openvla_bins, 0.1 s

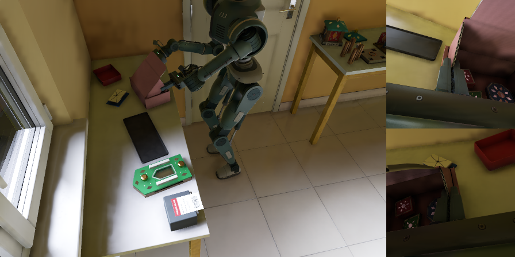R -279 -365 1697, -77 63 4, -48 -63 61, 2. L -171 -225 1585, -85 50 -19, -50 -64 58, 2. Base. Camera 1100, 0 -69 -73

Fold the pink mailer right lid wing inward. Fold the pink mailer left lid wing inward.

127 128 128 127 127 128 42 128 128 128 128 128 128 1 128 128 128
